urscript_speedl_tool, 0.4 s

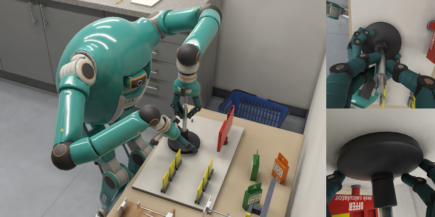R 81 952 1079, 52 76 39, -53 -7 85, 97, tips 0 -63 146, 12 64 147, -12 39 146. L 81 836 1081, 0 100 0, 93 0 -37, 5, tips 0 15 145, 12 -7 146, -12 -8 146. Base. Camera 985, 0 60 80, 100 0 0

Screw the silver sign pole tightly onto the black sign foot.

speedl(in_tool([0.000, 0.000, 0.000, 0.00, 0.00, 0.00]), a=5) # right
rq_move(88) # right
set_thumb([0.000, 0.000, 0.000]) # right
set_index([0.000, 0.000, 0.000]) # right
set_middle([0.000, 0.000, 0.000]) # right
speedl(in_tool([0.000, -0.001, 0.000, 0.00, 0.00, 2.16]), a=5) # left
rq_move(255) # left
set_thumb([0.000, -0.010, -0.004]) # left
set_index([0.000, 0.008, -0.002]) # left
set_middle([0.000, 0.007, -0.004]) # left
set_base([0.000, 0.000, 0.000])
